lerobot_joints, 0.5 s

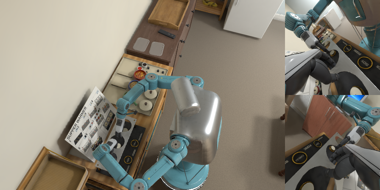R joints 101 -7 -81 68 93 -61 -19, 498 185 113, 0 0 -100, -1 100 0, 21, tips 16 29 124, 24 65 125, 7 65 125. L joints 84 66 -60 95 116 -84 -63, 498 310 113, -1 0 -100, -1 100 0, 21, tips 14 -29 124, 23 -65 126, 6 -65 126. Torso joints 163. Base. Camera 167 802 1579, 17 -54 -82, -94 -34 3
{"right_j1.pos": 100.7, "right_j2.pos": -6.5, "right_j3.pos": -81.3, "right_j4.pos": 68.4, "right_j5.pos": 93.4, "right_j6.pos": -61.5, "right_j7.pos": -18.5, "right_grip.pos": 22, "right_thumb_x.pos": 15.5, "right_thumb_y.pos": 29.1, "right_thumb_z.pos": 123.9, "right_index_x.pos": 23.9, "right_index_y.pos": 64.8, "right_index_z.pos": 124.9, "right_middle_x.pos": 6.6, "right_middle_y.pos": 64.7, "right_middle_z.pos": 124.8, "left_j1.pos": 83.9, "left_j2.pos": 66.5, "left_j3.pos": -59.9, "left_j4.pos": 95.0, "left_j5.pos": 115.5, "left_j6.pos": -83.9, "left_j7.pos": -62.6, "left_grip.pos": 21, "left_thumb_x.pos": 14.1, "left_thumb_y.pos": -29.1, "left_thumb_z.pos": 124.3, "left_index_x.pos": 23.2, "left_index_y.pos": -64.6, "left_index_z.pos": 125.6, "left_middle_x.pos": 6.3, "left_middle_y.pos": -64.7, "left_middle_z.pos": 126.0, "t1.pos": 163.4, "forward.pos": 0.0, "left.pos": 0.0, "turn_left.pos": 0.0}

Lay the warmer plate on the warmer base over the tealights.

{"right_j1.pos": 102.4, "right_j2.pos": -5.9, "right_j3.pos": -84.2, "right_j4.pos": 69.0, "right_j5.pos": 96.0, "right_j6.pos": -59.2, "right_j7.pos": -18.3, "right_grip.pos": 6, "right_thumb_x.pos": 17.1, "right_thumb_y.pos": 48.1, "right_thumb_z.pos": 117.6, "right_index_x.pos": 22.7, "right_index_y.pos": 56.1, "right_index_z.pos": 122.3, "right_middle_x.pos": 6.1, "right_middle_y.pos": 56.0, "right_middle_z.pos": 121.4, "left_j1.pos": 83.6, "left_j2.pos": 66.5, "left_j3.pos": -60.0, "left_j4.pos": 95.3, "left_j5.pos": 115.4, "left_j6.pos": -83.5, "left_j7.pos": -62.5, "left_grip.pos": 6, "left_thumb_x.pos": 15.7, "left_thumb_y.pos": -48.9, "left_thumb_z.pos": 118.3, "left_index_x.pos": 22.9, "left_index_y.pos": -56.3, "left_index_z.pos": 122.6, "left_middle_x.pos": 5.8, "left_middle_y.pos": -54.3, "left_middle_z.pos": 121.9, "t1.pos": 163.4, "forward.pos": 0.0, "left.pos": -0.2, "turn_left.pos": 0.0}
